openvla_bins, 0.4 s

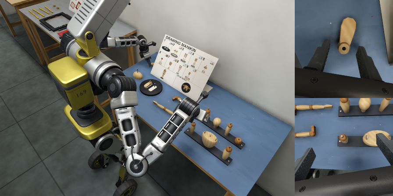R 227 82 968, 33 23 91, 83 39 -40, 110. L 11 -274 1591, 25 62 74, 27 69 -67, 48. Base. Camera 979, -1 -70 -72

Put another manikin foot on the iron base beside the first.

128 128 128 128 128 128 255 130 131 132 128 128 128 111 128 128 128
